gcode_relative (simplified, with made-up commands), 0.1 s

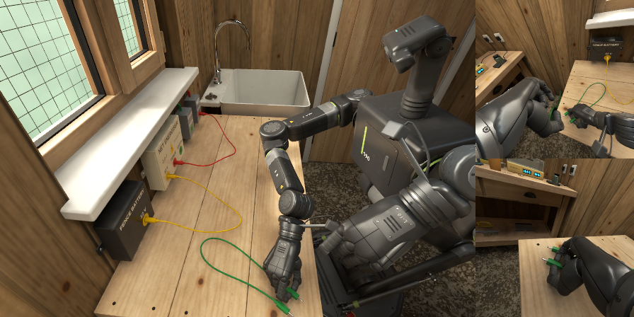R 443 277 -2, -13 42 -90, 76 62 18, 1, tips 19 35 106, 18 58 108, 7 44 67, -10 40 59, -21 40 54. L 409 302 262, 16 -35 -92, -91 -42 0, 13, tips 17 -27 107, 17 -66 107, 7 -43 74, -10 -40 66, -22 -39 59. Base. Camera 607 522 641, -11 -78 -62, -99 14 -1

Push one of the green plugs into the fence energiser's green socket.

T1 G91 G1 X0.0 Y0.0 Z0.0 A0.0 B0.0 C0.0 S0.0
T2 G91 G1 X0.0 Y0.0 Z0.0 A0.0 B0.0 C0.0 S13.0
